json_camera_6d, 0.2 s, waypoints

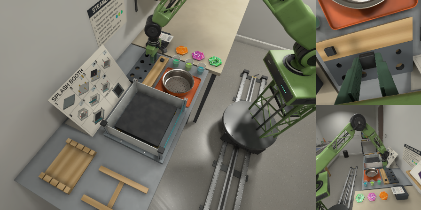R -26 -276 1138, -2 54 84, -43 76 -49, 26. Base. Camera 938, 2 -53 -84
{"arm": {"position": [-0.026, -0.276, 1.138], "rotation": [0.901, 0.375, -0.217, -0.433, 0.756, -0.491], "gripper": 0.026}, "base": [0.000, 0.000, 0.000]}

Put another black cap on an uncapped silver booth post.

{"arm": {"position": [-0.104, -0.195, 1.031], "rotation": [0.897, 0.383, -0.222, -0.442, 0.754, -0.486], "gripper": 0.001}, "base": [0.000, 0.000, 0.001]}
